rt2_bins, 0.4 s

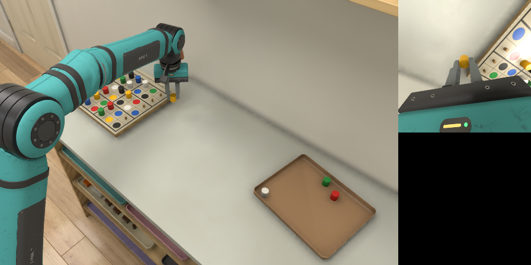R 704 486 80, 0 -1 -100, -92 40 0, 20. Camera 364 -394 886, 31 61 -73, 89 -45 0

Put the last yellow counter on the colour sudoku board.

0 119 177 120 127 128 146 228
